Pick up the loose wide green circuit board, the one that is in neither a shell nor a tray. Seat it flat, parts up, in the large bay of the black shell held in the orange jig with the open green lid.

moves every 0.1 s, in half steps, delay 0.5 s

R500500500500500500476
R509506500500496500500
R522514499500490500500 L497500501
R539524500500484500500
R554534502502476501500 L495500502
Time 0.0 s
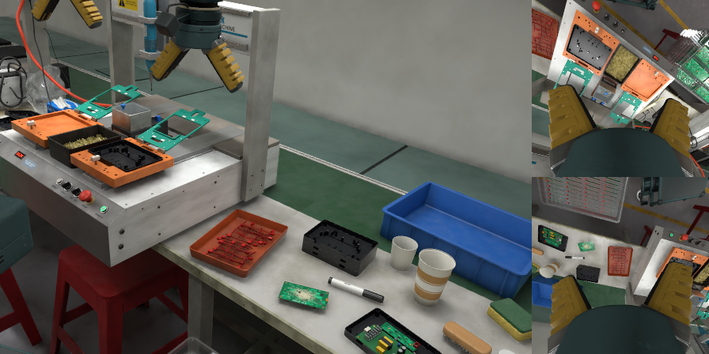C526 R481552440500600500403500524087e435470377 L402546513500600500403500524087e339481459

R564542499502470501500 L492500503
R572550499502466501500 L489500504
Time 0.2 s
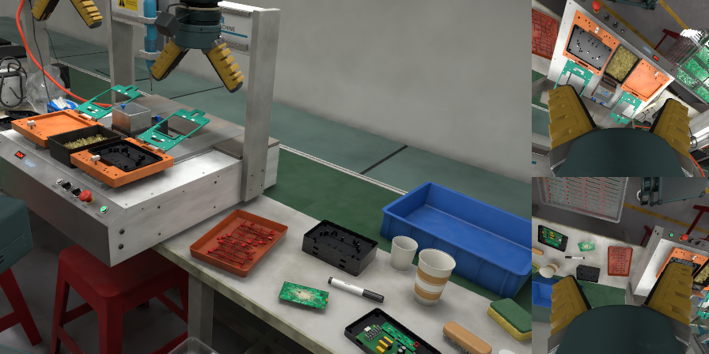C526 R481553440500600500403500523087e436470377 L402546513500600500403500524087e339481459

R577554499502464501500 L489500506
R576556500503464499500 L489500506
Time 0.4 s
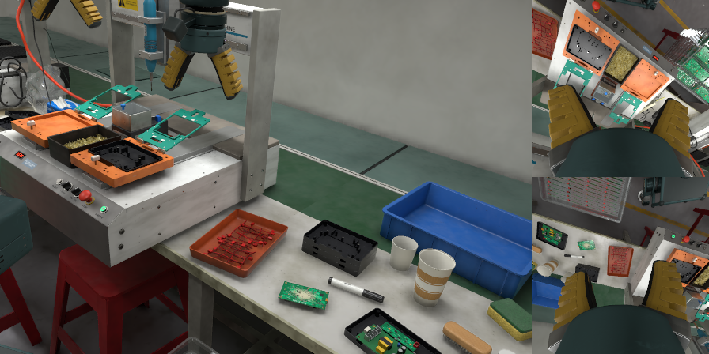C526 R484554440500600500402500519065e436470378 L402546513500600500403500524087e339481459

R574560500503464499500 L484500506
R570560500502464501500 L482500505
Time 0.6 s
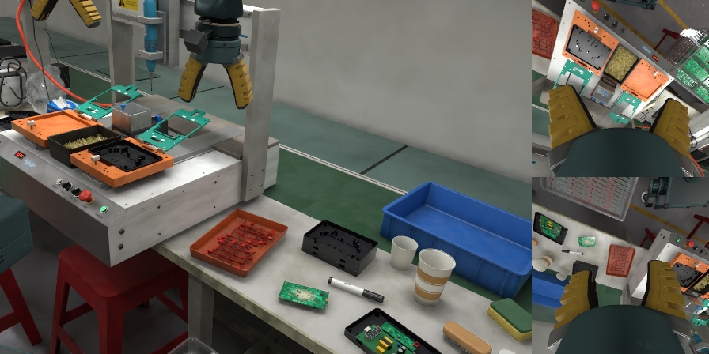C526 R492559440499600501400499507065e442472384 L401546513500600500403500524087e338481459

R570564500502464501500 L482500507
R567566501503464499500 L482500507
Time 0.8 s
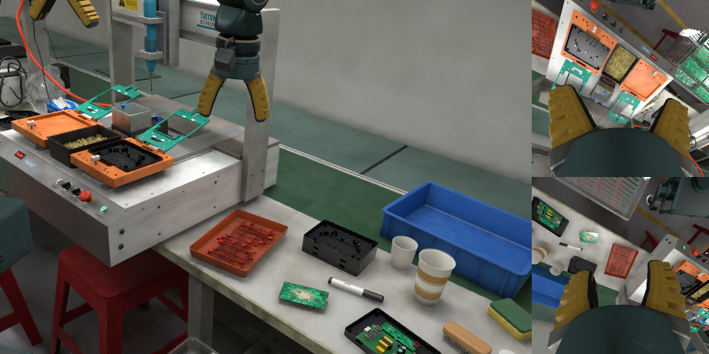C526 R500565440498600501400498493064e448474389 L400546514500600500403500524087e337481459

R565570500503462499500 L479500508
R561572500503462499500 L479500508
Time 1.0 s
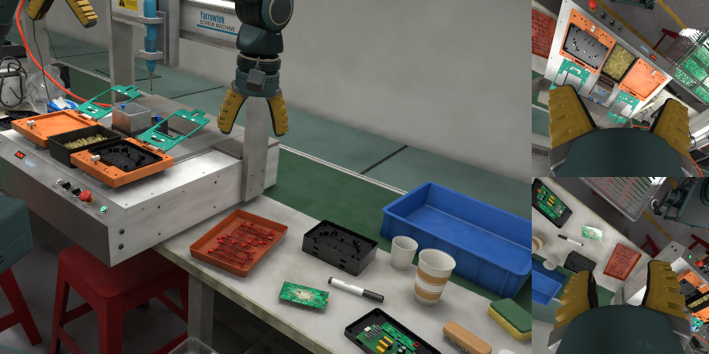C526 R508571440498600502402498480064e453477394 L398546514500600500403500524087e336481459

R556574501501464498500 L479500508
R554578502502464501500 L476500509
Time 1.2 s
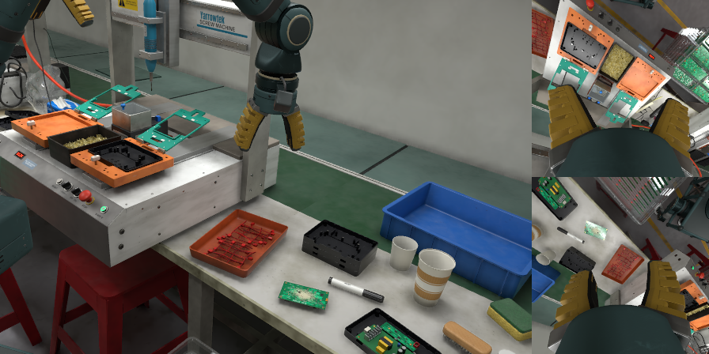C526 R516578440497600502406498467064e460482399 L396546515500600500403500524087e335480459

R549578502502464501500 L476500509
R544582499503464499500 L476500509
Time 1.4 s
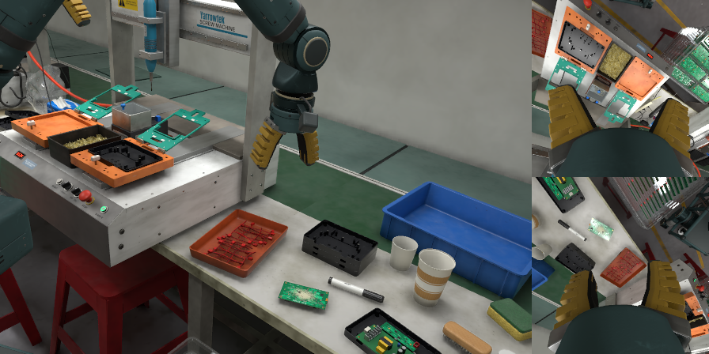C526 R521584440497600502410498457064e463484401 L395546516500600500403500524087e334480459

R539584502503464499500 L479500508
R532586501502464501500 L479500508
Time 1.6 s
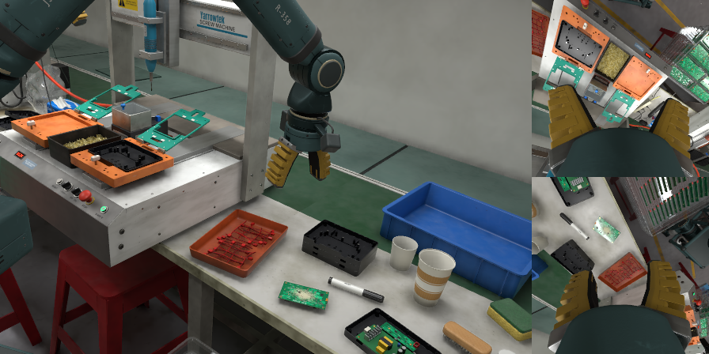C526 R528592440496600502416498445064e469490404 L392546517500600500403500524087e333480459

R525592502502464501500 L478500510
R519590502503464499500 L478500510
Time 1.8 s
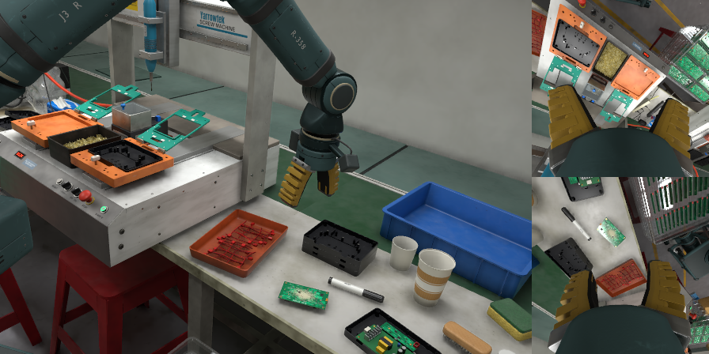C526 R533600440495600502424498435064e475497407 L390546518500600500403500524087e332480459

R513584501503466499500 L479500508
R508574501502472501500 L482500507
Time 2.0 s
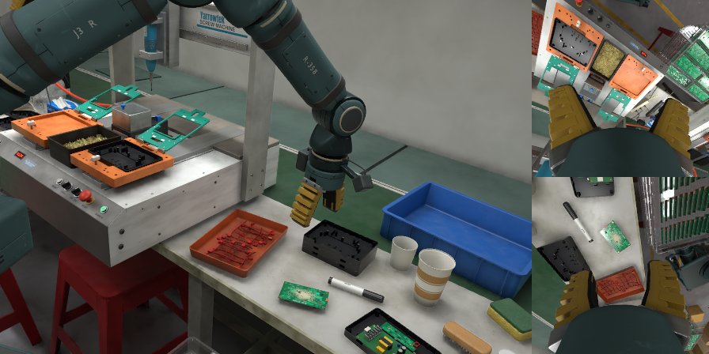C526 R539611440495600502436499423064e484509409 L387546519500600500403500524087e330479459

R504554502500480500500 L484500506
R499540502501484498500 L484500506
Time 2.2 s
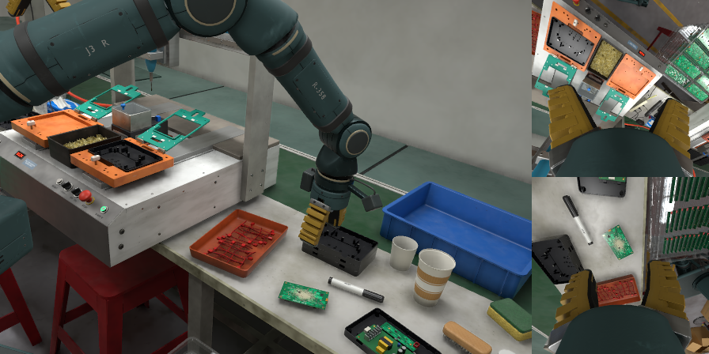C526 R541619440494600502444498417064e486513409 L385546519500600500403500524087e329479459

R497524501501490498500 L484500506
R498514499 L487500505
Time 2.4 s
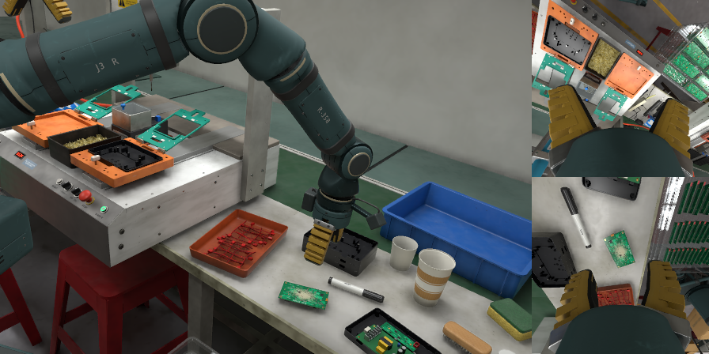C526 R543628440494600502456499410064e490521410 L383546521500600500403500524087e328479459

R500506500500498500500 L489500504
L492500503
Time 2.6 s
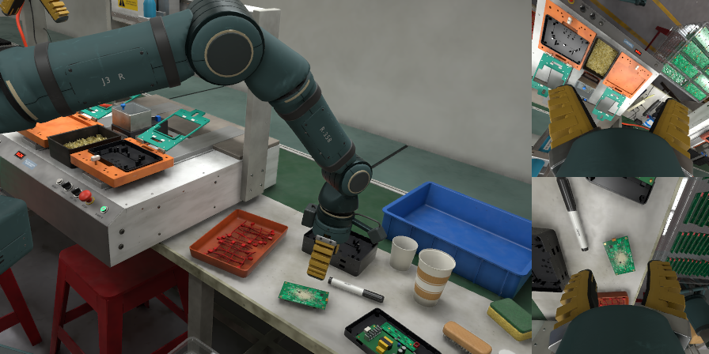C526 R544636440493600502465499406064e492528410 L381546521500600500403500524087e327479459

R500500500
L497500501
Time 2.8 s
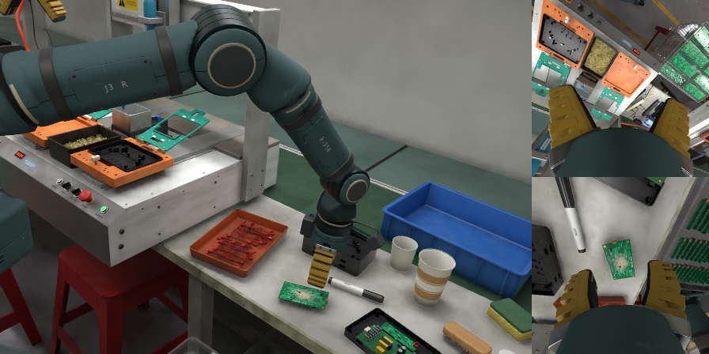C526 R544640440493600502470500404064e494532410 L379546522500600500403500524087e326479459

hold
hold
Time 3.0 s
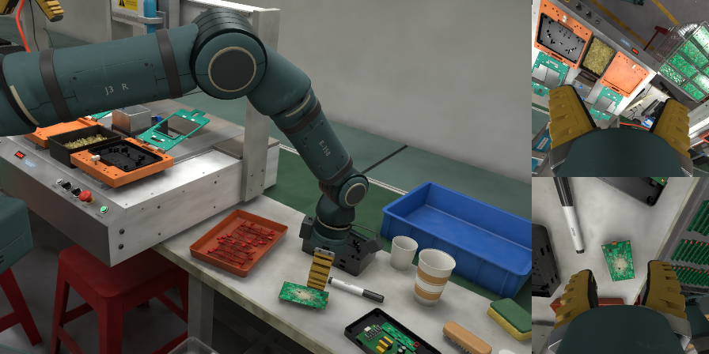C526 R543641440493600502471500404064e494533410 L378546522500600500403500524087e325479459

R500502500
R501518503
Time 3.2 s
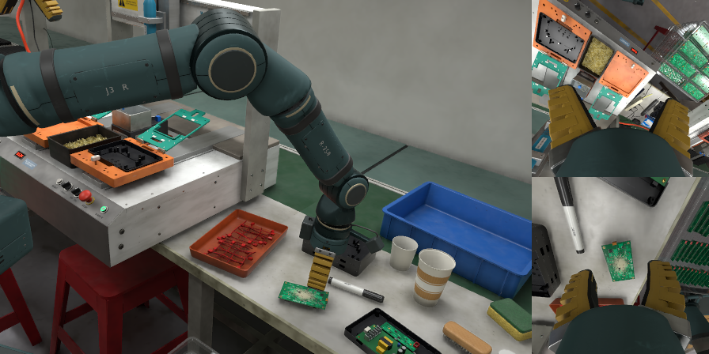C526 R544641440493600502471500404064e494533410 L377546523500600500403500524087e325479459

R500538504500498500500 L500500500
R500556504
R498564504500498500500
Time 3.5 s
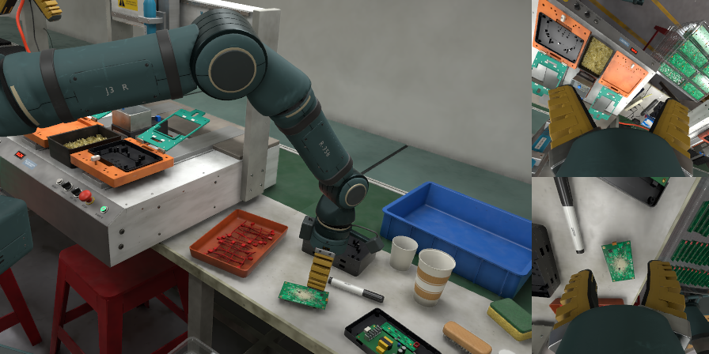C526 R544641440493600502471500404064e494533410 L377546523500600500403500524087e325479459

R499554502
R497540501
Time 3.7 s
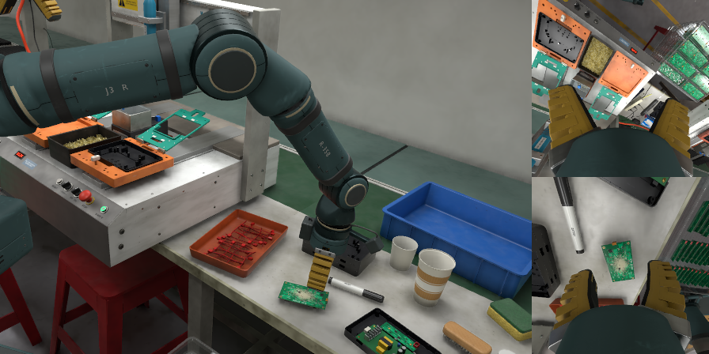C526 R544642441493600502471500404064e494534411 L377546523500600500403500524087e325479459

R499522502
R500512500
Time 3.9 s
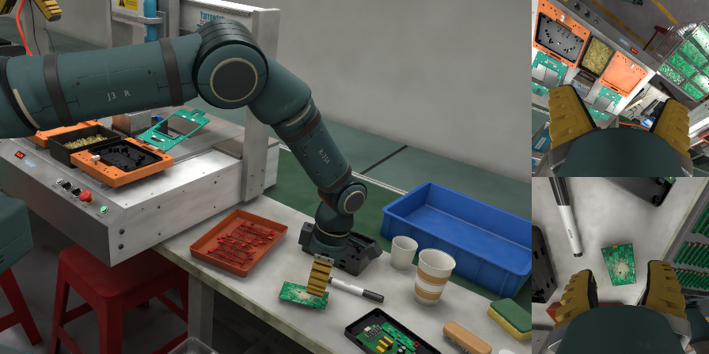C526 R544648441493600502472500404064e495539411 L377546523500600500403500524087e325479459

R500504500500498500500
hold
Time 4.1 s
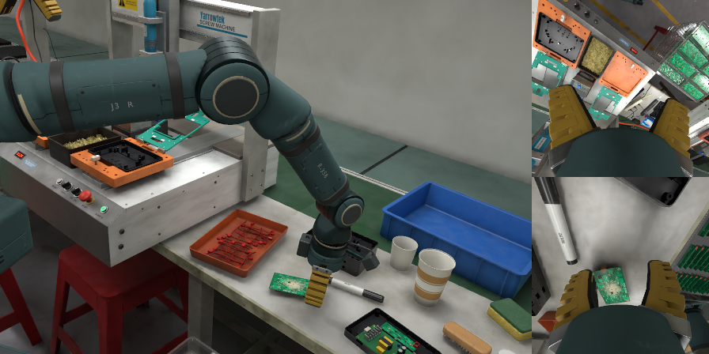C526 R543654441493600502473500404064e496544412 L377546523500600500403500524087e325479459

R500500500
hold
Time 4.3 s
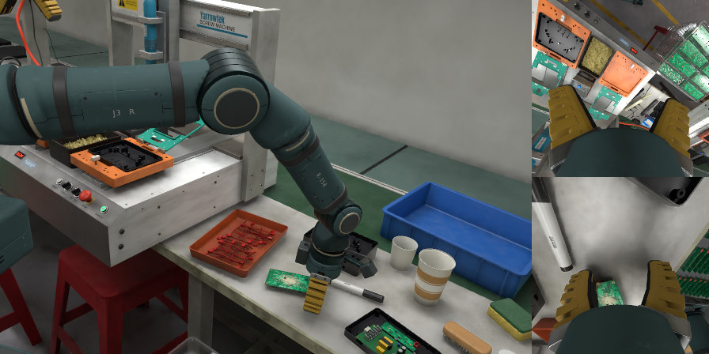C526 R543656442493600502473500404064e496546412 L377546523500600500403500524087e325479459

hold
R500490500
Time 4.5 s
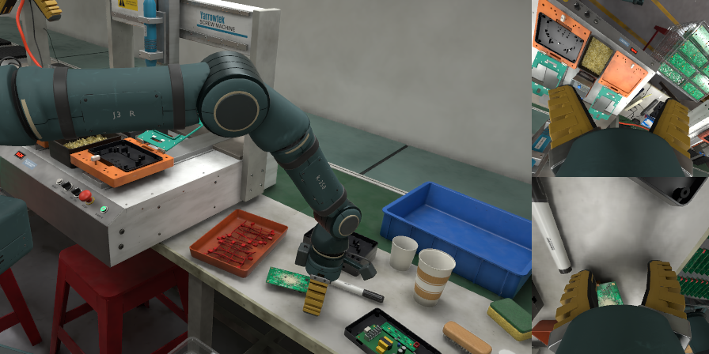C526 R543657442493600502473500404065e496547413 L377546523500600500403500524087e325479459

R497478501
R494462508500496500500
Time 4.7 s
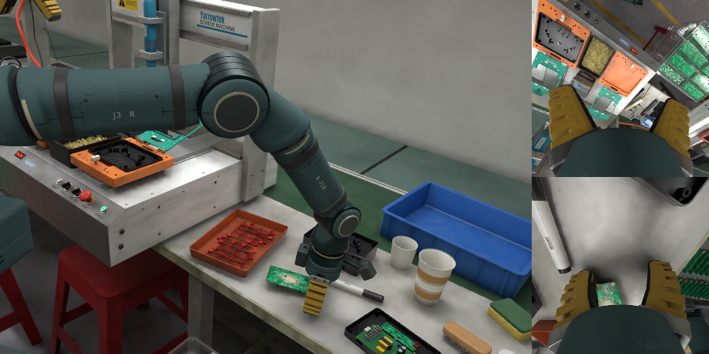C526 R543657442493600502473500404065e496547412 L377546523500600500403500524087e325479459

R490452518
R482452531500494500500
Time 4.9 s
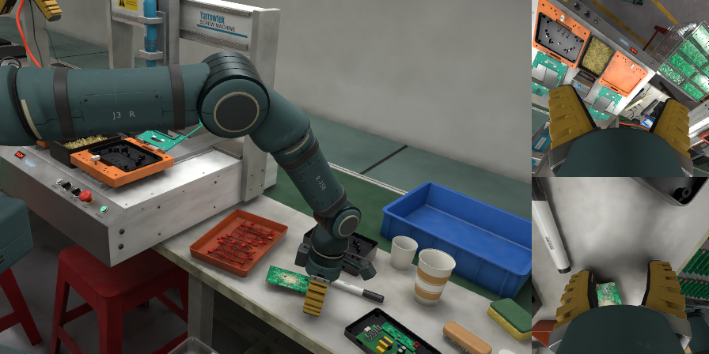C526 R543657442493600502473500404065e496547412 L377546523500600500403500524087e325479459

R475462542500494500500
R476480540500496500500
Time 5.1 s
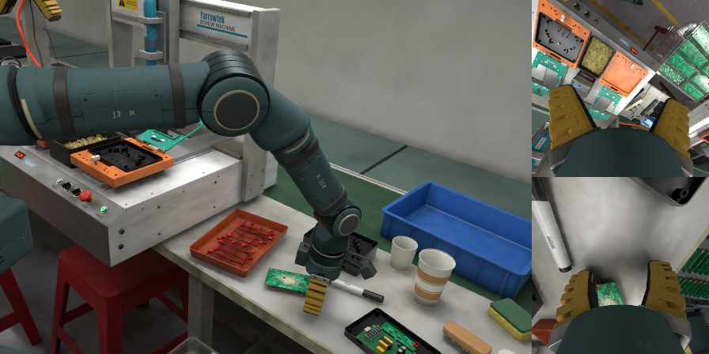C526 R543655442493600502473500404064e496545412 L377546523500600500403500524087e325479459

R479496534
R487506520500498500500
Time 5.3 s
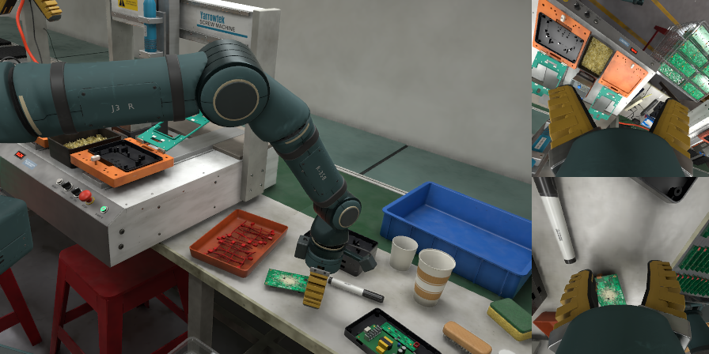C526 R543651443493600502475500403064e495543412 L377546523500600500403500524087e325479459

R493510510
hold
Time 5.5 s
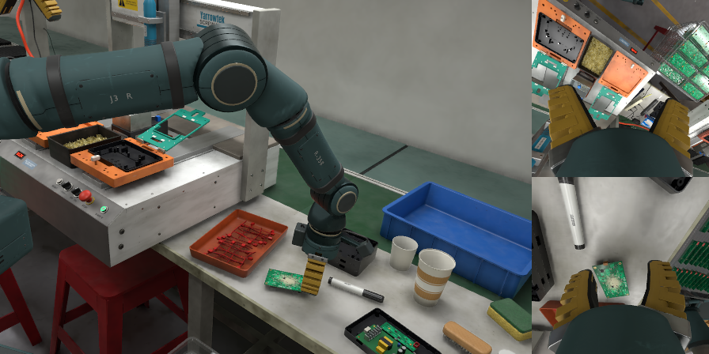C526 R540646447493600502477500403064e494536415 L377546523500600500403500524087e325479459

hold
hold
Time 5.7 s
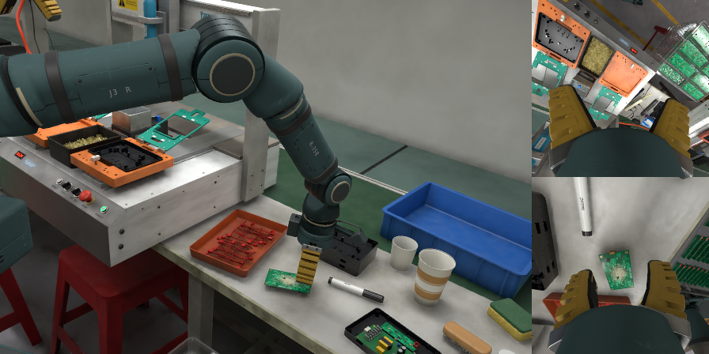C526 R538645450493600501478500402064e493536416 L377546523500600500403500524087e325479459

hold
hold
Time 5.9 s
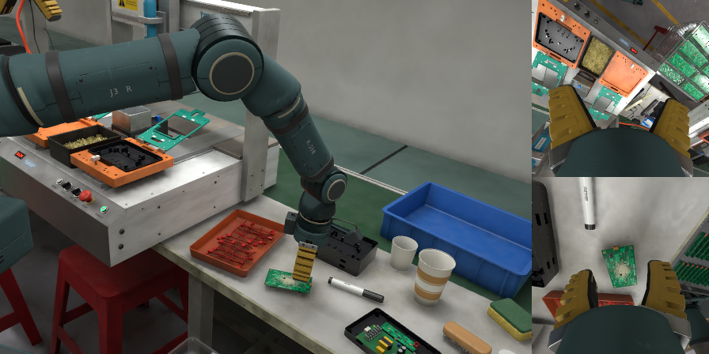C526 R537646452493600501479500402064e493536417 L377546523500600500403500524087e325479459

R500514500
R500526500500498500500
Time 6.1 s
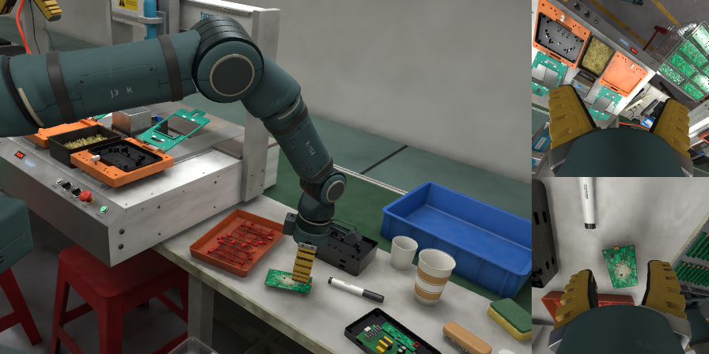C526 R536646453493600501479500402064e493536418 L377546523500600500403500524087e325479459

R498536499
R498538499
R498534499
R500522500
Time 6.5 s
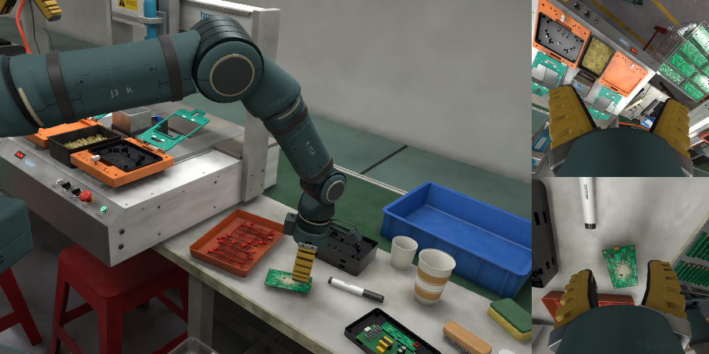C526 R536647453493600502479500402064e493537418 L377546523500600500403500524087e325479459

R498514499500498500500
R500508500
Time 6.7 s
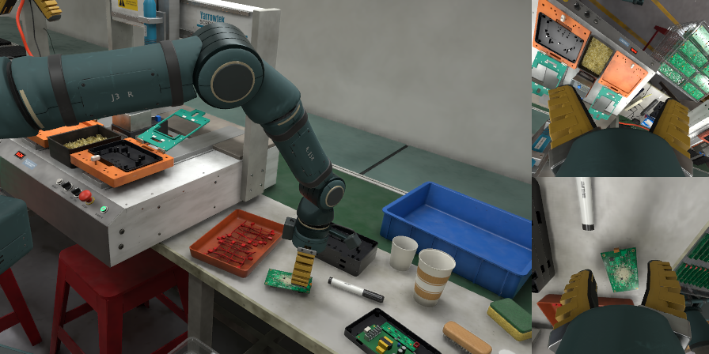C526 R536651453493600501480500402064e493540418 L377546523500600500403500524087e325479459

hold
hold
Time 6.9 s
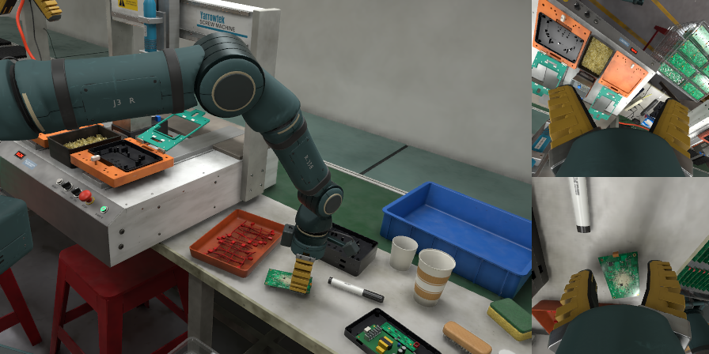C526 R536654453493600501480500402064e493542418 L377546523500600500403500524087e325479459

hold
hold
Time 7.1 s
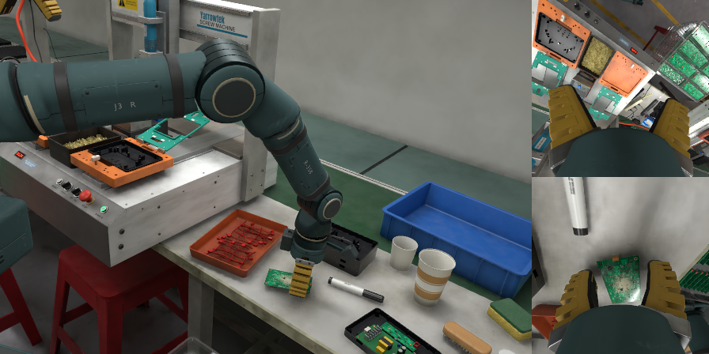C526 R536656453493600501480500402064e494544419 L377546523500600500403500524087e325479459

hold
R500502500500500500476
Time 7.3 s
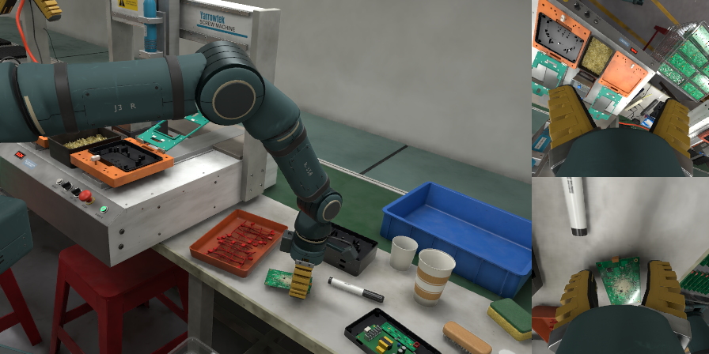C526 R536657452493600501481500402064e494545419 L377546523500600500403500524087e325479459

R500504500
R500504500
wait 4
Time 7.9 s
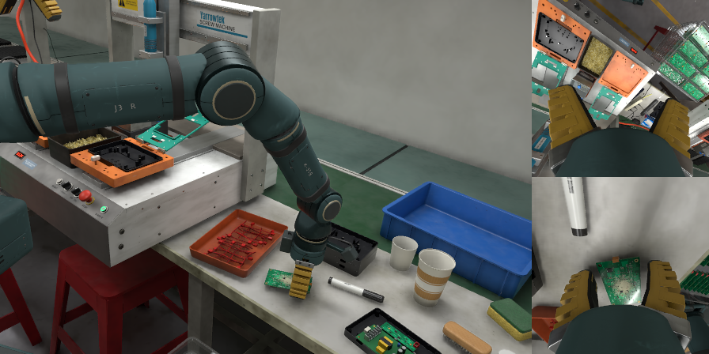C526 R536657453493600501481500402064e494545419 L377546523500600500403500524087e325479459

hold
R498492499500502500500
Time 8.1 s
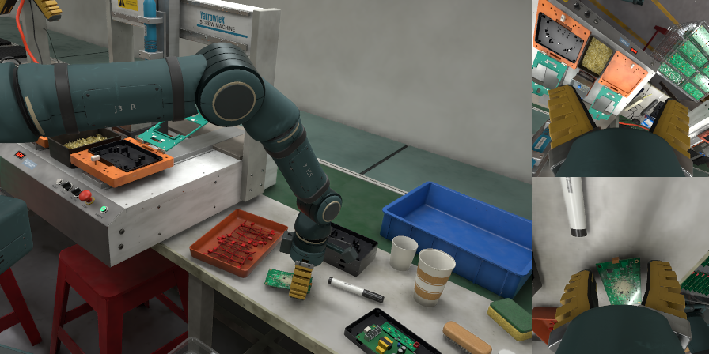C526 R536657453493600501481500402059e494546419 L377546523500600500403500524087e325479459

R497478501500502500490
R497456503501504498500
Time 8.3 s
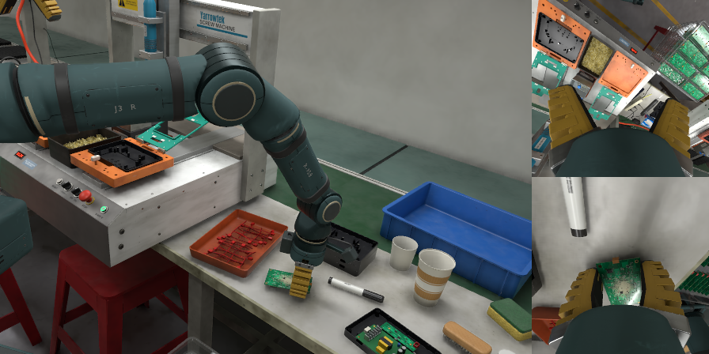C526 R536657453493600501481500402050e494545419 L377546523500600500403500524087e325479459

R491436505499506497500
R484416506498508499500
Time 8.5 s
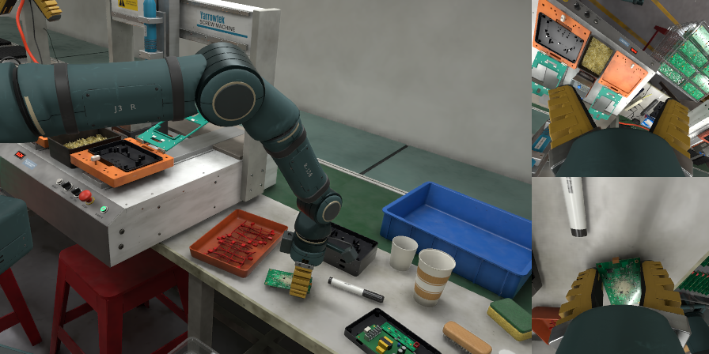C526 R536657453493600501481500402050e494545419 L377546523500600500403500524087e325479459

R474404510498508499500
R466402513498510499500
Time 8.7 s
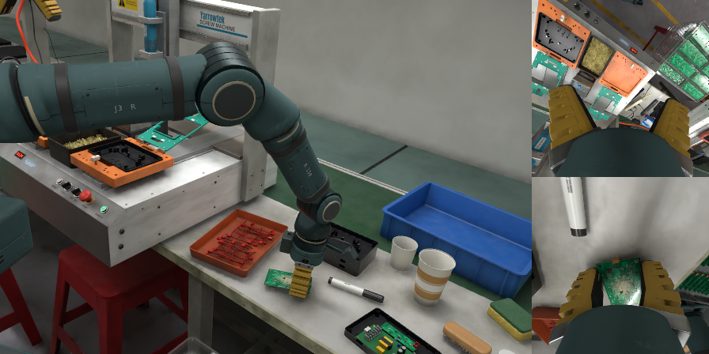C526 R536656452493600501480500402050e494543419 L377546523500600500403500524087e325479459

R459404519498510499500
R451408522499510497500
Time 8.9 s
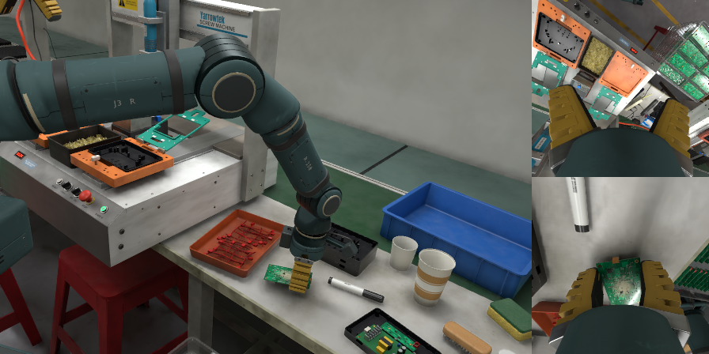C526 R536653453494600502479500402050e493541419 L377546523500600500403500524087e325479459

R443416525499510497504
R433422528498510499500
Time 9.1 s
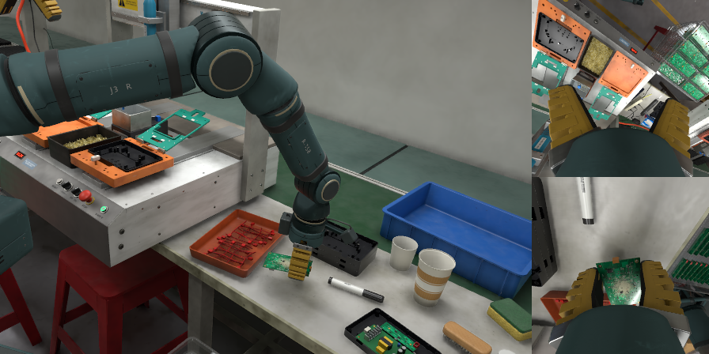C526 R534644453495600501476500403050e491532418 L377546523500600500403500524087e325479459

R428430530498510499500
R422436534498510499500
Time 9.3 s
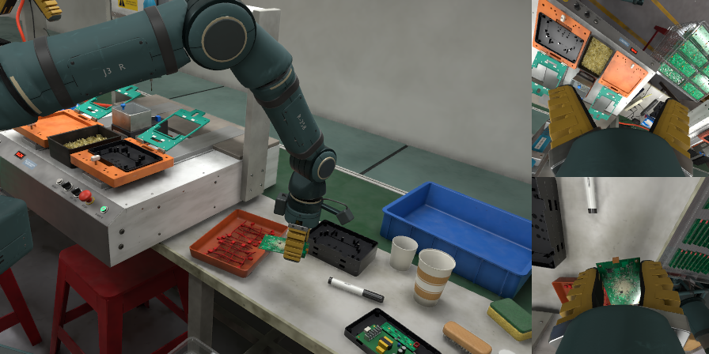C526 R529631455496600501472500404050e486518418 L377546523500600500403500524087e325479459

R419446535498508499500
R413452539499508497500
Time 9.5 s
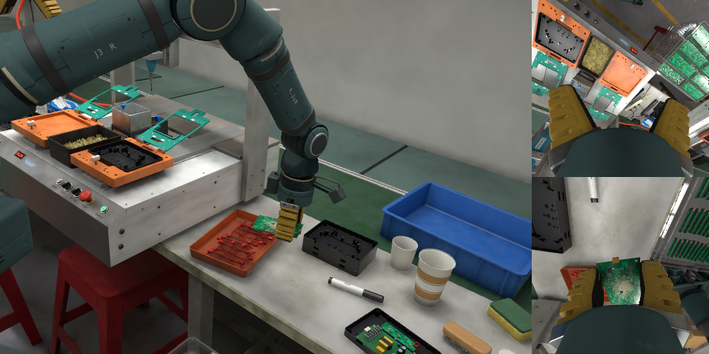C526 R524621458497600501468500405050e481509418 L377546523500600500403500524087e325479459

R412460538497510497500
R409468539498510499500
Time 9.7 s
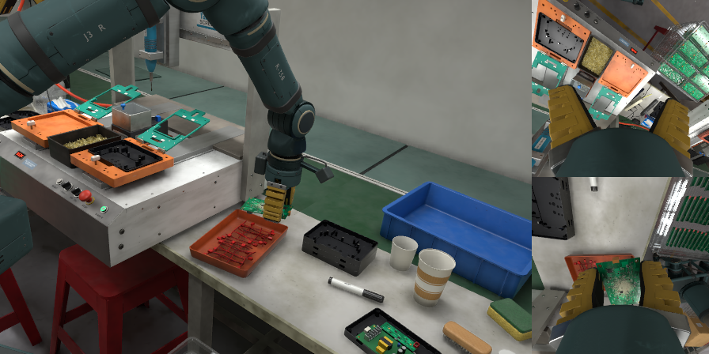C526 R516613461498600501465500406050e475502418 L377546523500600500403500524087e325479459

R406474540498510499500e453472519
R404480541499510497500
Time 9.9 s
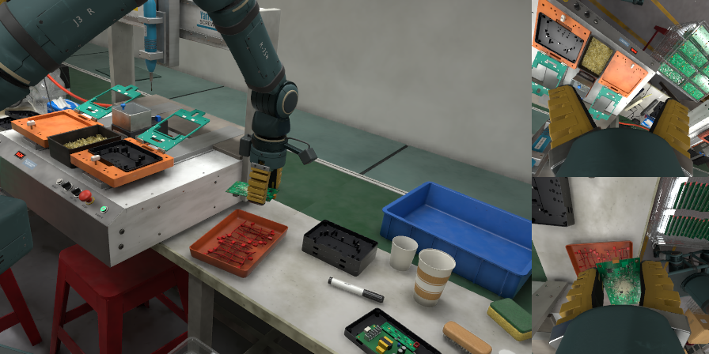C526 R511608463498600500462500407050e473499419 L377546523500600500403500524087e325479459

R403484543499510497500
R404492541498510499500
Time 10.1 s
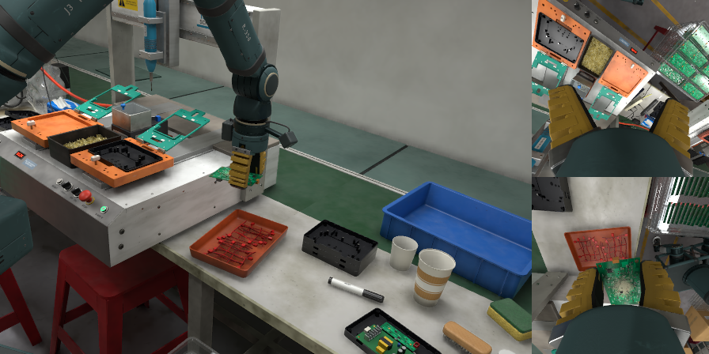C526 R499602468500600500458500409050e464491420 L377546523500600500403500524087e325479459

R401498542498510499500
R404504541499508497500
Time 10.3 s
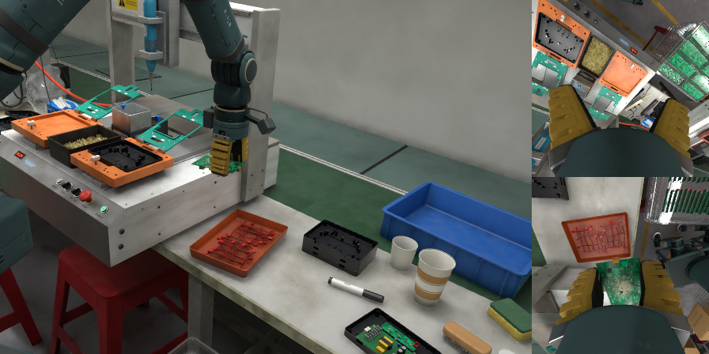C526 R489599472500600499455499411050e460488422 L377546523500600500403500524087e325479459

R405508542499508497500
R404516541499510497500
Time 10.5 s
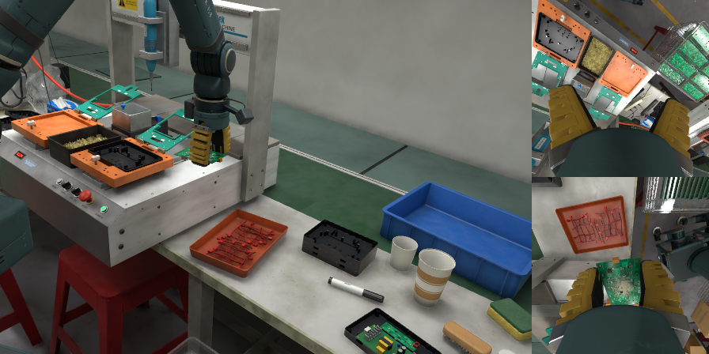C526 R481597476501600499452499412050e457487423 L377546523500600500403500524087e325479459

R406520540499510497500
R417522536500508500500
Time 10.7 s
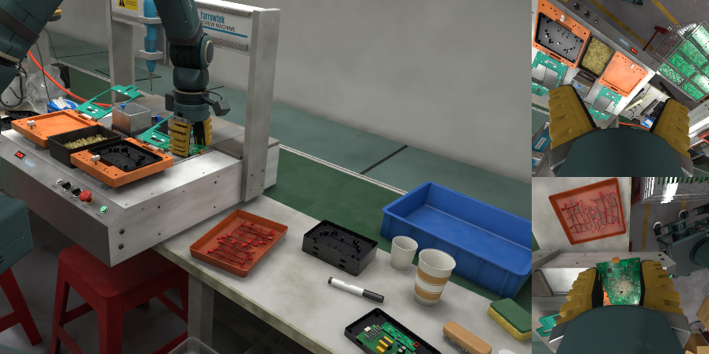C526 R468596481502600498448499414050e451485427 L377546523500600500403500524087e325479459

R435520528500506500500
R453516519500506500500
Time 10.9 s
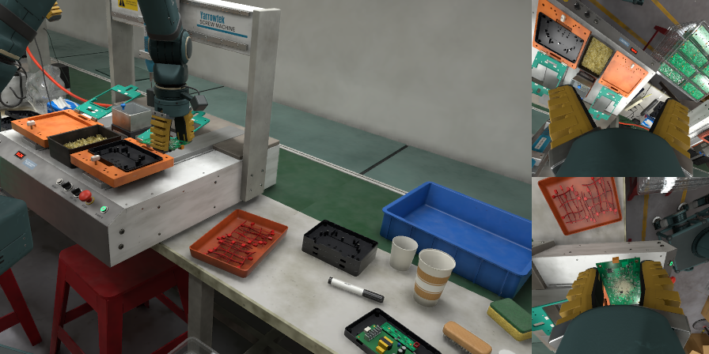C526 R461596484503600497446500416050e449485429 L377546523500600500403500524087e325479459

R468512512
R481508509500502500500
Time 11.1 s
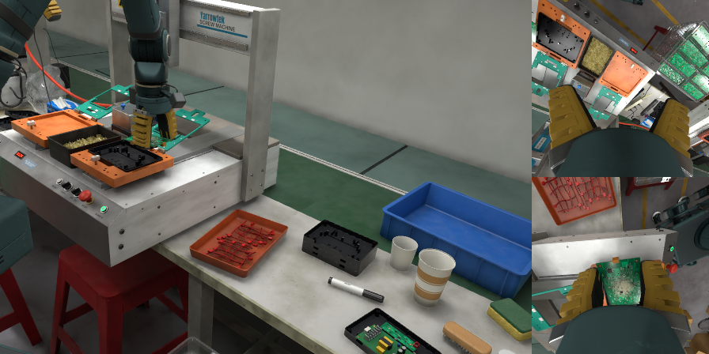C526 R448598490504600497443500418050e441486437 L377546523500600500403500524087e325479459

R491504505
R497502501
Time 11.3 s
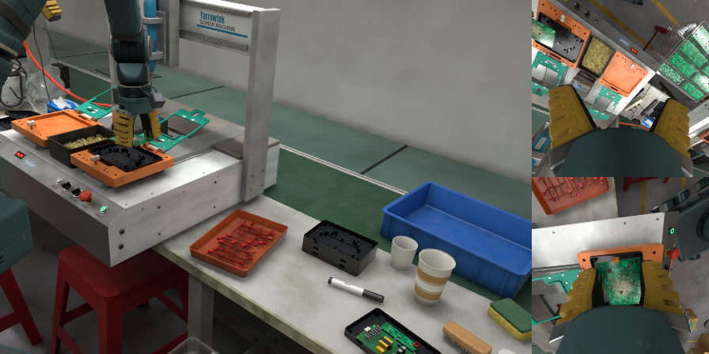C526 R439601493505600496440500420050e437488442 L377546523500600500403500524087e325479459

hold
hold
